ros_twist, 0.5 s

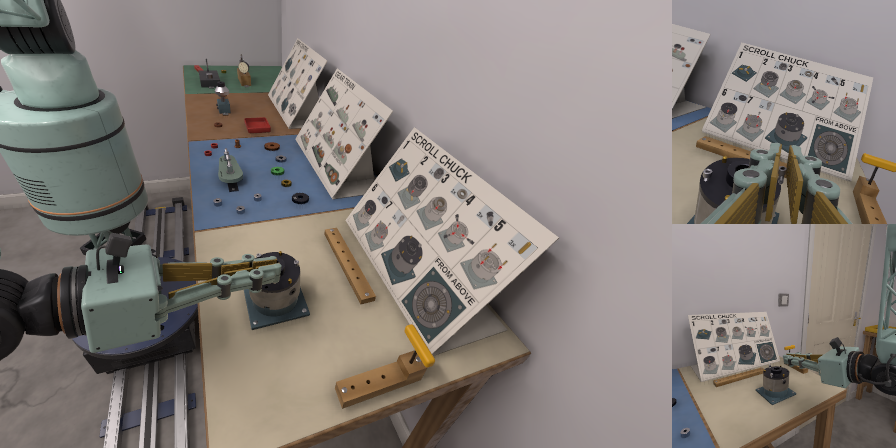R -295 -738 1004, 68 -71 -19, -70 -71 12, 8. Base. Camera -640 -920 1419, 77 15 -62, 27 -96 9

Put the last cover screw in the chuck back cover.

twist: {linear: {x: -0.004, y: 0.026, z: -0.021}, angular: {x: 0.11, y: -0.17, z: -0.27}}
gripper: {position: 0.000}
cmd_vel: {linear: {x: 0.000, y: 0.000}, angular: {z: 0.000}}
